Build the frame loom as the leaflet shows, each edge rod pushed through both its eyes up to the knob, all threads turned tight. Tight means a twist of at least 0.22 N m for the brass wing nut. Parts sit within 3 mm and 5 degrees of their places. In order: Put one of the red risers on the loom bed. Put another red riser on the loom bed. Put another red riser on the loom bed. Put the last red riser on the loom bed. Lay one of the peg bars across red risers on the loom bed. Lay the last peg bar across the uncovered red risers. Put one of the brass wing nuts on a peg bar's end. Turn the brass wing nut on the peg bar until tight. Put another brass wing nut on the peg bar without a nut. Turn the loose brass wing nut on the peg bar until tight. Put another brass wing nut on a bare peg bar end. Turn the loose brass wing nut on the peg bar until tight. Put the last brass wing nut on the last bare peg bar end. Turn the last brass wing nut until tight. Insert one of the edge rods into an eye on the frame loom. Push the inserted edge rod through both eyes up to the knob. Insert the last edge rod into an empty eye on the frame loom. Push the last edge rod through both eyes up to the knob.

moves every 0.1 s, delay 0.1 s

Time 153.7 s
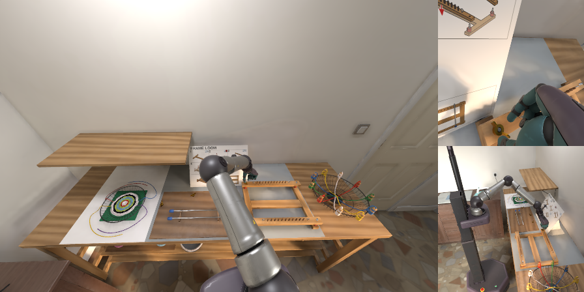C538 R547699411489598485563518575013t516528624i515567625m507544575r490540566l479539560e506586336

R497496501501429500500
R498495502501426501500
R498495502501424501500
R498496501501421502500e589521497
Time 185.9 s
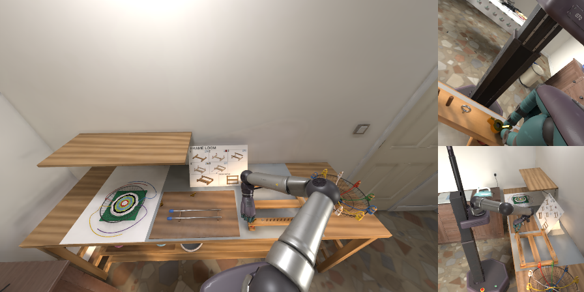C538 R542704346503599488495488401000t515537624i516554626m507544564r490542557l478541552e591612325

Ri499515498m500500506l501498503
Rt500493501i499514498m500500504r500498506l500499503
Ri500505499m500498504r500499505l501498503
Rm500499504r500500504l501498503
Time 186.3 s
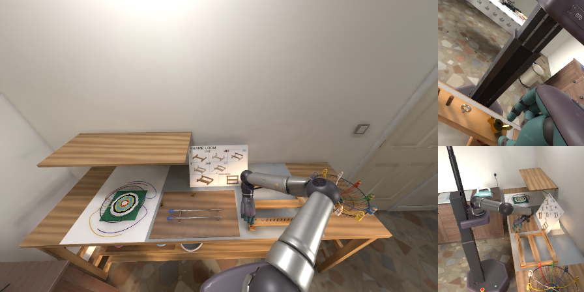C538 R542704346503599488495488401014t515527624i515569625m507544569r490540563l478540555e591612325

Ri500497501r500500502l501499503
R501495498502487500500r500500502
R502488498505465501500m499501502
R504483498508442503500l500500501
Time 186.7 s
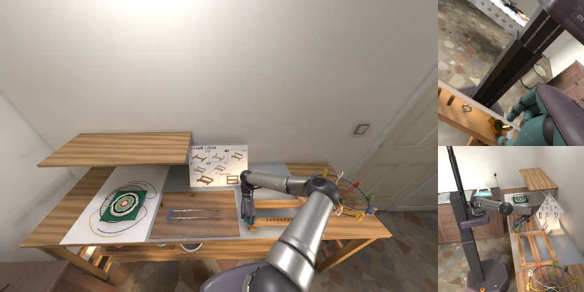C538 R543703346504599490507490401013t515527625i515567626m507543573r490541565l479539558e589610326

R505481497508430505500l500500501e489468502
R507483498508425506500e495468495
R508487498506424508500e503470487
R509491500505424509500e510470479
